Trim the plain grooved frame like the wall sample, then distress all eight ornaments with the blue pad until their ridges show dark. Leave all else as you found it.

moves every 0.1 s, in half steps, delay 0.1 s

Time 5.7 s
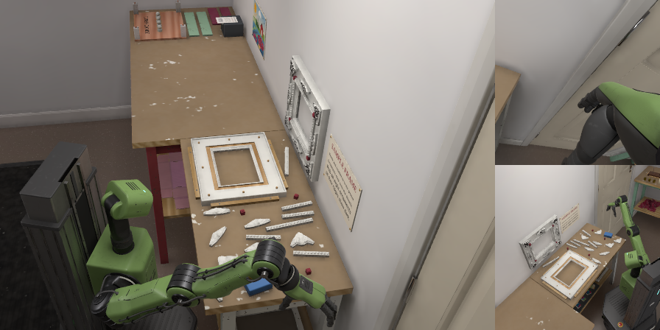C540 R545761421500600500599500484096t515488623i521606624m504606625r487607622e469761438

hold
R500498500
R500492500e500494500
R500486500e500486500
R500478500e500478500
R500472500e500472500
R500464500e500466500
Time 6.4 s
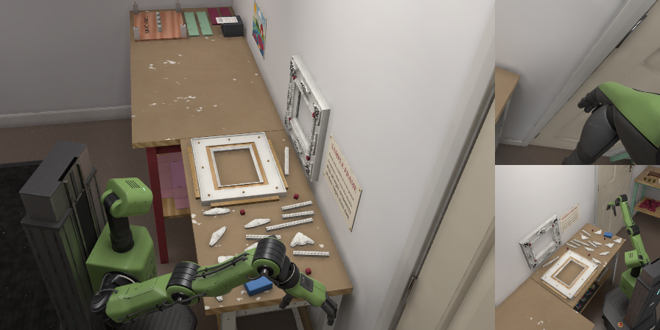C540 R545758421500600500599500484096t515488623i521606624m504606625r487607622e469757438

R500458500e500458500
R501452501e497452500
R501446501e496448502
R500442500e494448500
R500446500e497450500
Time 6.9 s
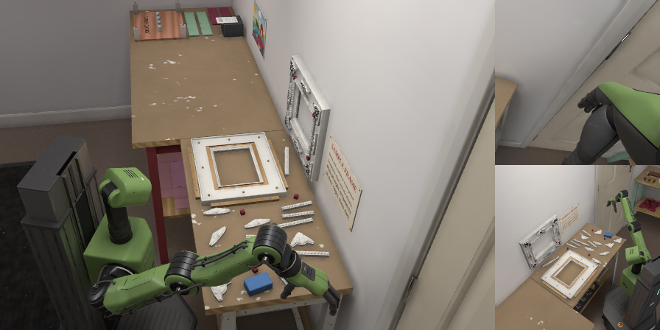C540 R545745421501600500599499484096t515488623i521606624m504606625r487607622e468745438

R501448499e497452500
R503450500e500452500
R503448500e499452501
R503450500e500452500
R503450500e500452500
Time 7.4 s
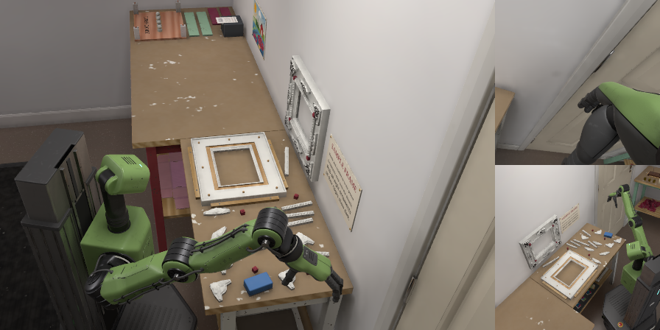C540 R545733421501600500599499484096t515488623i521606624m504606625r487607622e468732438

R503450500e500454500
R503450500e500454500
R503450500e500452500
R503450500e497452500
R501448499e497452500
